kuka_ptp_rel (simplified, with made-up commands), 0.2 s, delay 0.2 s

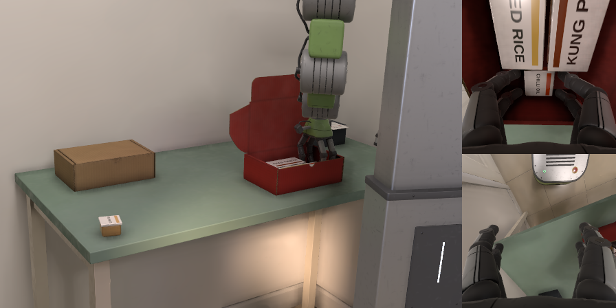R joints -3 -47 81 74 129 136 42, 383 -181 141, 0 0 -100, 0 100 0, 126, tips 18 -74 147, 18 74 147, -18 74 147, -18 -74 147. L joints -20 1 44 48 38 -114 -101, 509 41 42, 0 0 -100, 93 36 0, 59, tips 18 38 147, 18 -38 147, -18 -37 147, -18 38 146. Torso joints 786. Base. Camera -1239 690 634, 93 -20 -30, -20 -98 3

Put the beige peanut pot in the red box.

L: PTP_REL {A1 0.01, A2 -1.75, A3 6.59, A4 -0.15, A5 4.63, A6 -7.56, A7 4.62}
L: GRIP(59.5)
